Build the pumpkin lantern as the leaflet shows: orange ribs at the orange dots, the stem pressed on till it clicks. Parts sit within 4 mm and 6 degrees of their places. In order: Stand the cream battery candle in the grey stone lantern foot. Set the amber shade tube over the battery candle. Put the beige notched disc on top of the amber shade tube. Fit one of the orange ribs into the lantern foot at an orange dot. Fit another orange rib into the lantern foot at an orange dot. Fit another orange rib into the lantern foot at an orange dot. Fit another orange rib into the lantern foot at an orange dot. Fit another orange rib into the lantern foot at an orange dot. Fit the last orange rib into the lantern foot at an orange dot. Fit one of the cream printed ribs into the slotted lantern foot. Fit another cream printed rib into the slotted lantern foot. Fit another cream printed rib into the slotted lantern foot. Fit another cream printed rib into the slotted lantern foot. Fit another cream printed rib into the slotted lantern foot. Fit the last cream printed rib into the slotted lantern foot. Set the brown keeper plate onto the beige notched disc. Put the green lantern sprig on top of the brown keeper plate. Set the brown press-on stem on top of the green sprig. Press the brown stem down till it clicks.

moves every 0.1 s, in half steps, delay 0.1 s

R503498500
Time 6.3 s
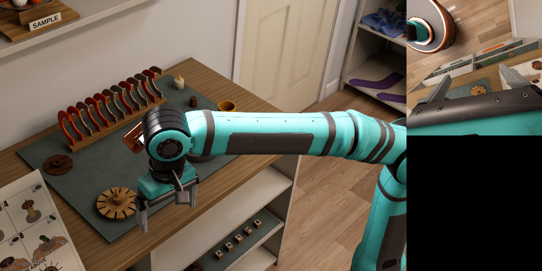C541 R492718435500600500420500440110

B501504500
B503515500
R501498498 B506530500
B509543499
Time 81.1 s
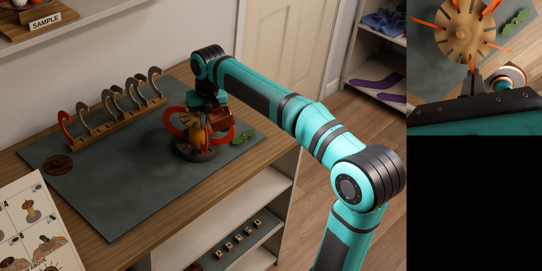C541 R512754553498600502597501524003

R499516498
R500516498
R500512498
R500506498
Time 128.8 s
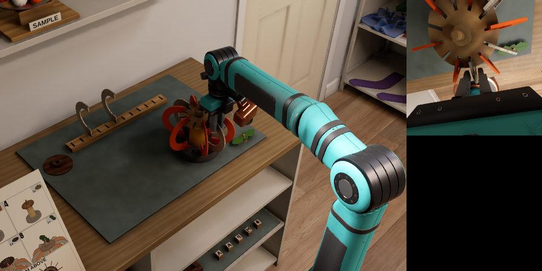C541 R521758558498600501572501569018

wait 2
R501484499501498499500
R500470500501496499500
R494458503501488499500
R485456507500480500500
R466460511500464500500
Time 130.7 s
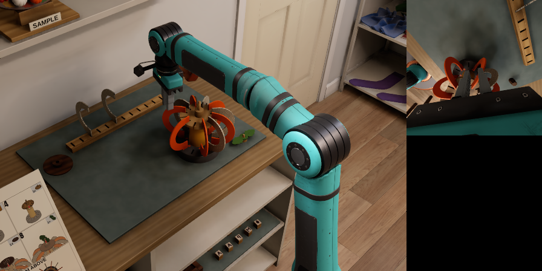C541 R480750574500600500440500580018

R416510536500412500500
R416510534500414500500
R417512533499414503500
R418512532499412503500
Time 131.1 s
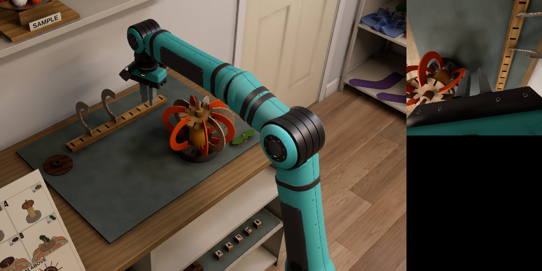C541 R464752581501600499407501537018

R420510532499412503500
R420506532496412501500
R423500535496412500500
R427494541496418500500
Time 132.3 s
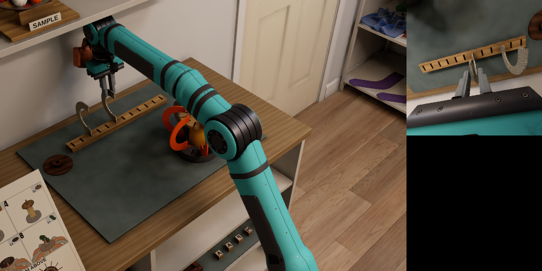C541 R433760600503600497428500430018

R500502503501498501482
hold
hold
hold
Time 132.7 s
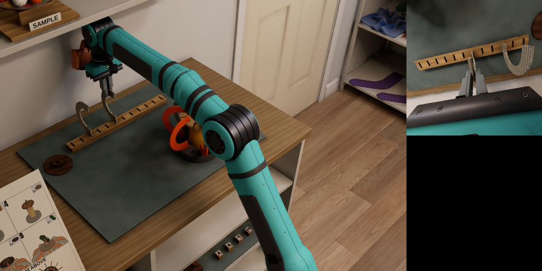C541 R432761601503600497429500429003

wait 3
R503492497501500501500
R506486494504500504500
R506470494
R507456496
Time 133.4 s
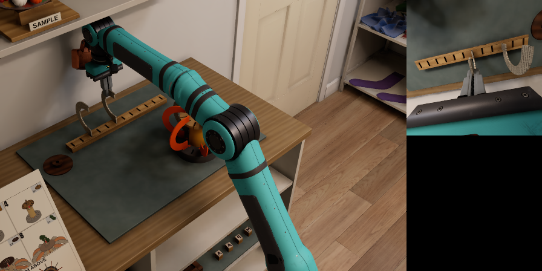C541 R432761601502600498429500429003

R513458493500494500500
R524470487500488500500
R544484473500478500500
R563492459500468500500
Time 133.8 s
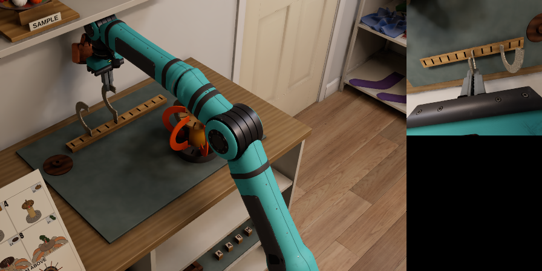C541 R435754599501600499433500426003

R580496448501460501500
R589496442501454502500
R595494440500450500500
R597494439498450501500
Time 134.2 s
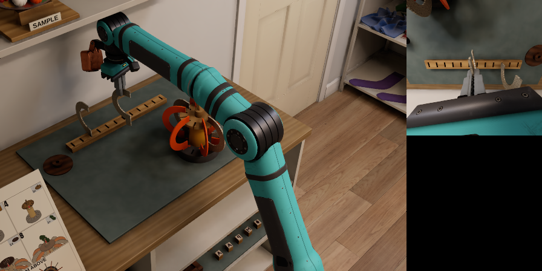C541 R449754590501600500454500411003

R599492437498448501500
R601490438500448500500
R599488440500448500500
R595488444500450498500
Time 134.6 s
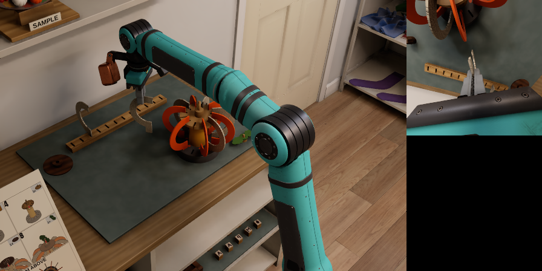C541 R466753579501600500485500401003

R587492452500456498500
R577496459500460498500
R565500466500468500500
R553502473500472500500
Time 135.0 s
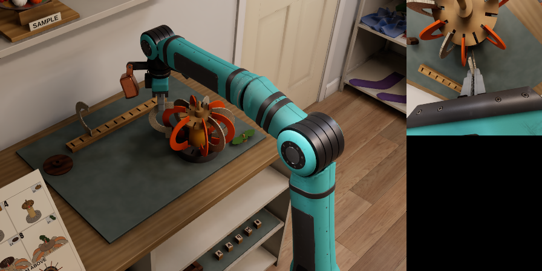C541 R481752571501600500513500401003

R539502479500480500500
R527500485498488500500
R514500491498494500500
hold
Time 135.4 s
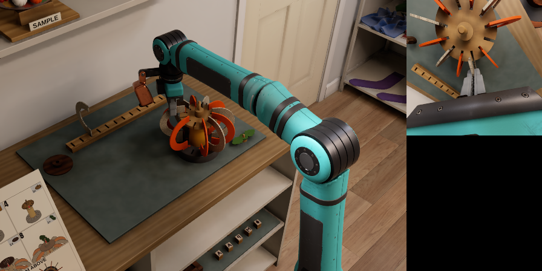C541 R488753567501600500524500403003

R502498499
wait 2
R501500496502500499500
R501502496504500499500
R503506497
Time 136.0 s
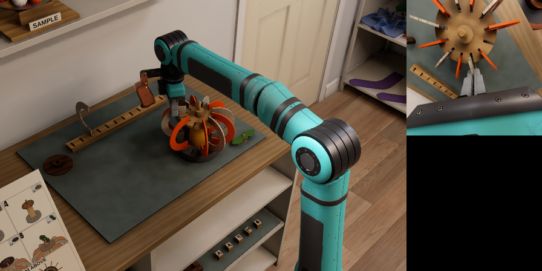C541 R488753567501600500525500403003

R503508497
R502512499
R500516498
R502516499
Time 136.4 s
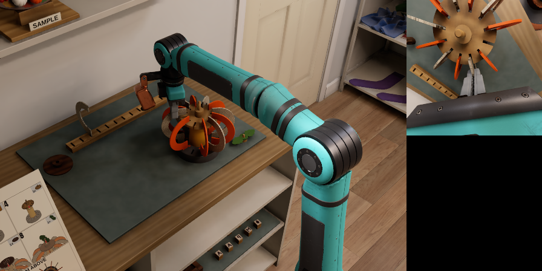C541 R489755567502600502525501403003

R502512499
hold
R500500498
hold
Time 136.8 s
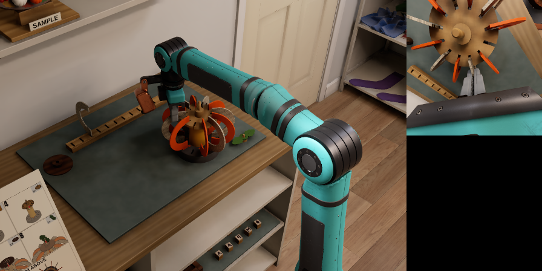C541 R489758567502600502525501403003

hold
R502500499
R502502499
hold
R500500498500500500515
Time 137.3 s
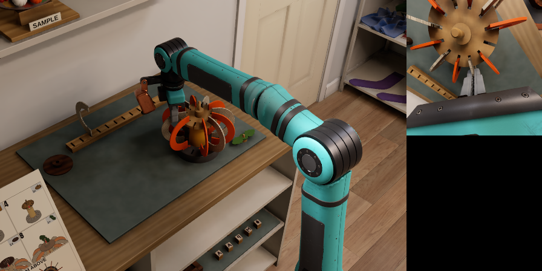C541 R489758567501600502525501403003

hold
hold
hold
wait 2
R500486498498500500500
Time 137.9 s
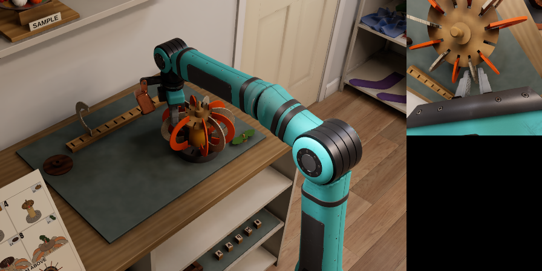C541 R488758567502600502525501403018

R497472497498502500500
R486464497498506501500
R470464497498512501500
R440470500500522502500
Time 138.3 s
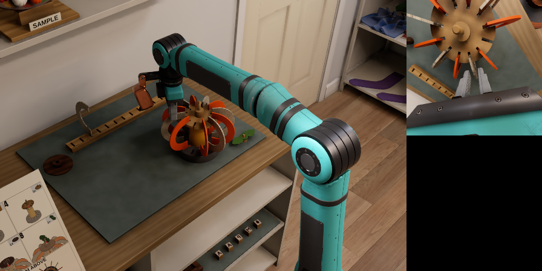C541 R486753566501600500521500402018

R411480503499532504500
R385492508499538506500
R372500510499542508500
R365506510501544508500
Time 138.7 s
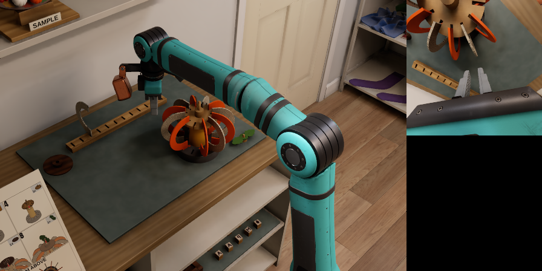C541 R467751568499600500500500400018

R364508510502544510500
R364508511503544510500
R367508516503546510500
R374506521502548508500
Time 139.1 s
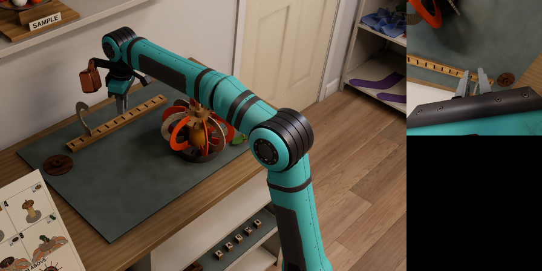C541 R443753570494600502472500404018

R383502526502550506500
R397498534500548500500
R415496540498546495500
R436502541494538492500
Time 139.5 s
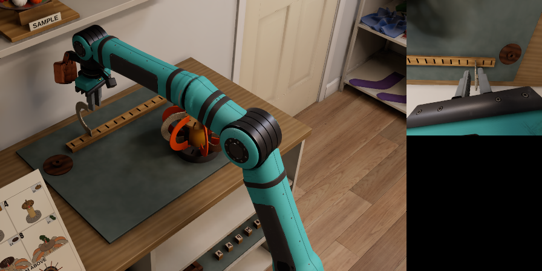C541 R423753576495600504444500417018

R455512538492530491500
R470526530493522490500
R481536524492516491500
R486534515493510493500
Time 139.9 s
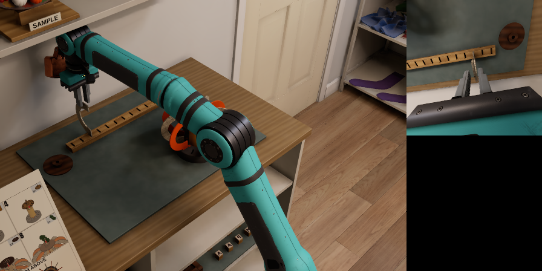C541 R415758582501600499431500427018

R493526510496506496500
hold
R501504501500502500482
R503498500
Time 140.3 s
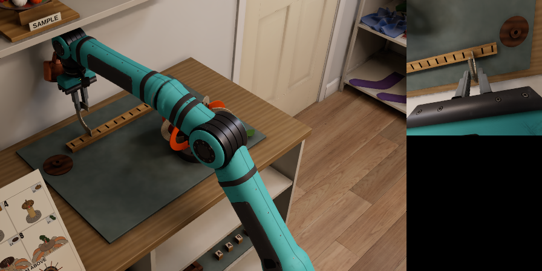C541 R414761583503600497429500429012

hold
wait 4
R503492497501500501500
R506486494503500503500
R506470494504500504500
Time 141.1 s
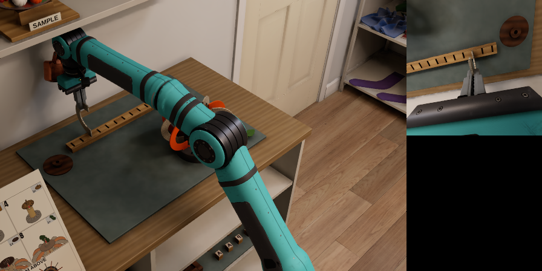C541 R414761583502600498429500430003

R506458494
R513458493501494501500
R521468487500486500500
R542482475499474501500
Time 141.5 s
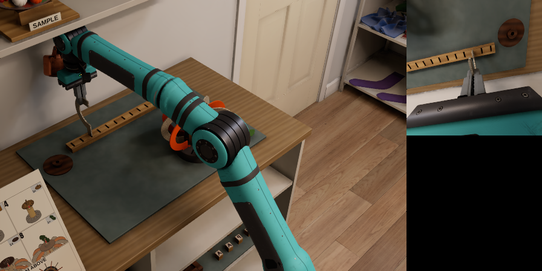C541 R416755582501600499432500427003

R562490463499464501500
R580496452501454502500
R588496447501446502500
R593498442501442502500
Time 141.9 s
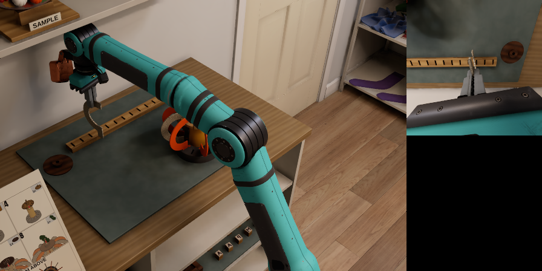C541 R428754574501600500453500412003

R596498442501440502500
R598498440501440502500
R601496440499438502500
R600496439498438502500
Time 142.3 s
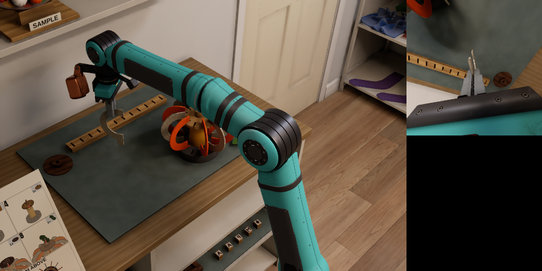C541 R445754563499600500490500401003

R600496438498436502500
R600496436500436502500
R601496436500436502500
R603496440500436502500
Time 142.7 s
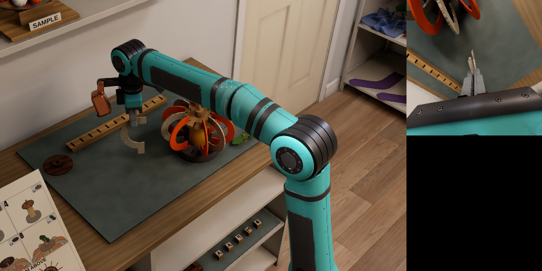C541 R463754552498600500530500405003

R602494445497436503500
R599494458497436501500
R595492474498436499500
R592490499502434497500
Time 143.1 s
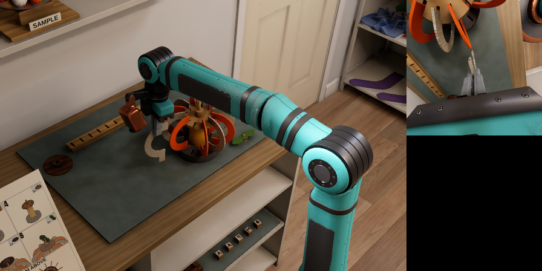C541 R481754544497600498565500424003

R588488519504434495500
R577490533504440496500
R565494534505448496500
R553500533505456497500
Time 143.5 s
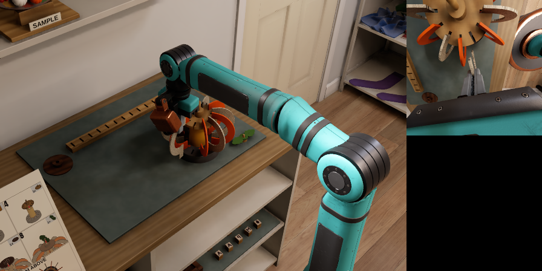C541 R495752548499600499589500454003

R545502526505464497500
R533502521504474498500
R522500513502484499500
R513500506501492497500
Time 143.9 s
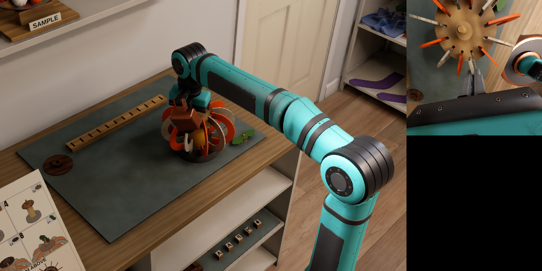C541 R501753553500600501596500471003

hold
hold
hold
R504500499501500504500
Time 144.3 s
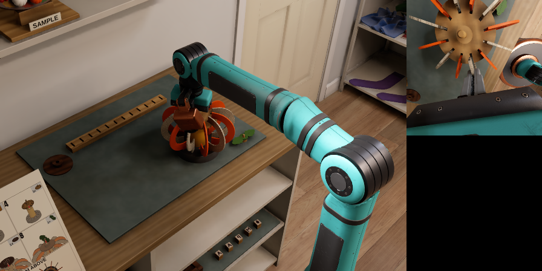C541 R502753553501600502596499472003

R504502501502500506500
R506504498
R502508499
R499512498
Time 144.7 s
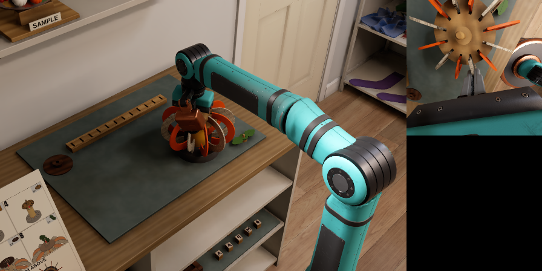C541 R503754553499600502596502473003

R500516500
R501516498
R502512499
hold
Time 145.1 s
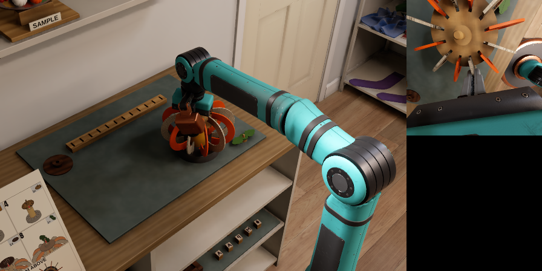C541 R502757553499600502596502472003

hold
R501500498
hold
hold
hold
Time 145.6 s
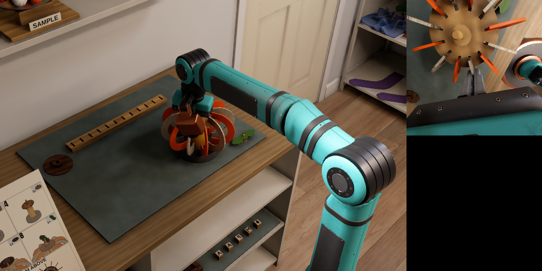C541 R502758553499600502596502472003

R502500499
R502502499
hold
R501500498500500500515
hold
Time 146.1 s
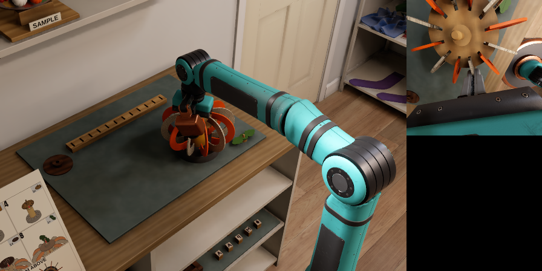C541 R503758553499600502596502473006

hold
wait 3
R501486498499500498500
R501474498499500496500
R494462493
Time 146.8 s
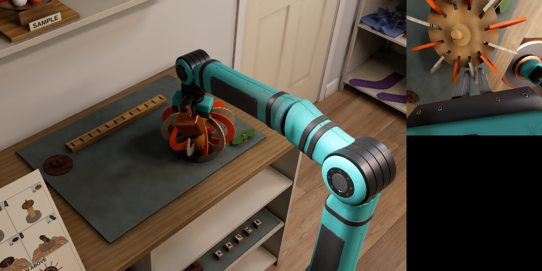C541 R503757553499600502596501472018

R486462489
R471466488
R454478486500500500536
R424496489
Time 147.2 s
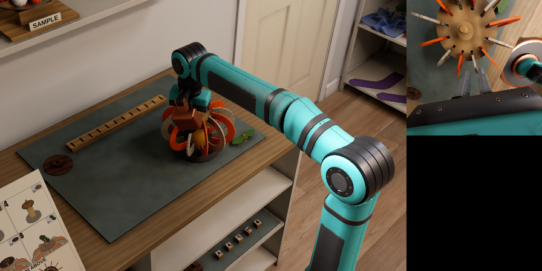C541 R499751551500600502596500473018

R397512489498500501500
R376528490
R366536491
R362540492
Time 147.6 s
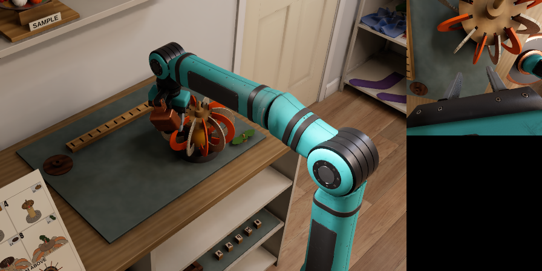C541 R480754550501600501596500472054

R360542493
R360542493
R360542493499500502500
R361542495
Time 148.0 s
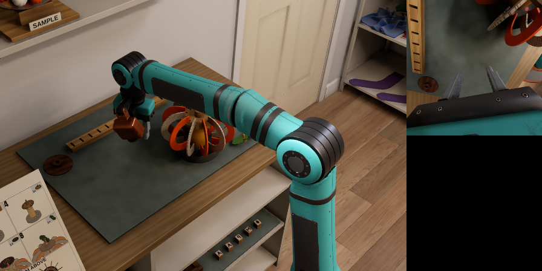C541 R455762549501600501596499472054

R361544495
R363544494
R363544494
R365542494
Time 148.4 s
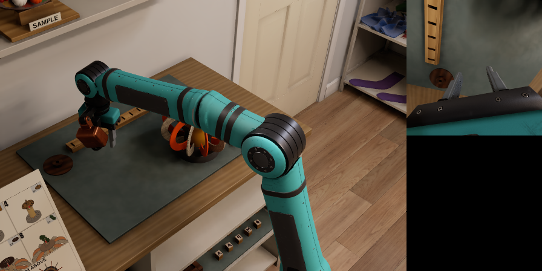C541 R429770548501600500596499472054

R369540495
R386536496
R407530496
R435520498
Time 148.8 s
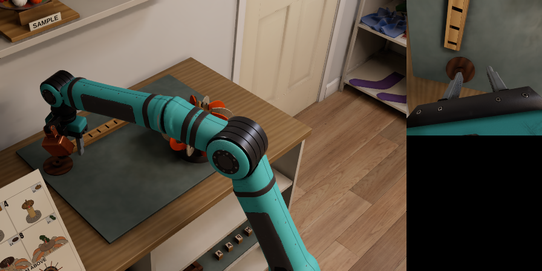C541 R406778547501600500596499472054

R458510498
R479504500
hold
hold
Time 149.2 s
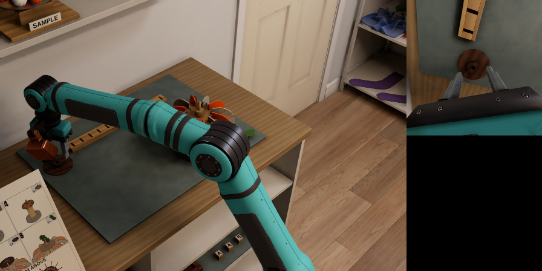C541 R399780547500600500596500472054

hold
hold
hold
R504496499
R504496501
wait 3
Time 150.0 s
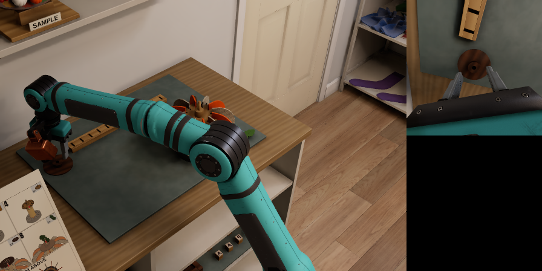C541 R399780547500600500596500472054

R502510499
R502526499
R502540499
R502540499
R504534499
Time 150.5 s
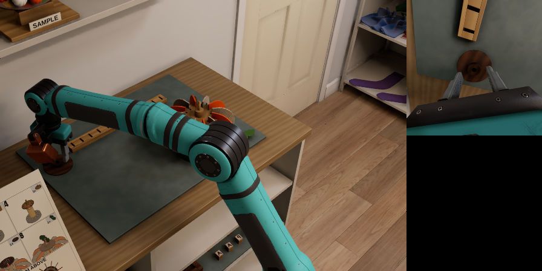C541 R399786547500600500596500472054

R504524499
hold
hold
hold
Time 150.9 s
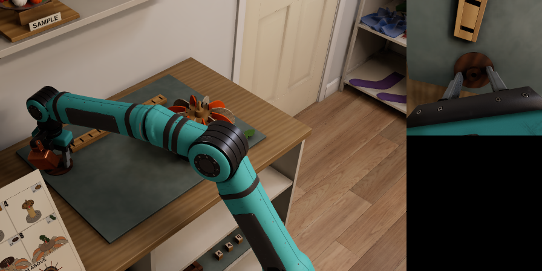C541 R399790547500600500596500472054

R502498499500498500460
R502498499500498500460
R502498499500500500460
R502496499500500500469
